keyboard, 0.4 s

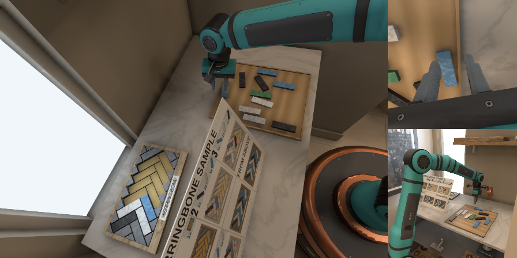R 17 576 484, -1 100 -1, -98 0 20, 35. Base. Camera 649, -13 88 47, 99 14 0

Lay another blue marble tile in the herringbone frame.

> d14 f22 w18 e1
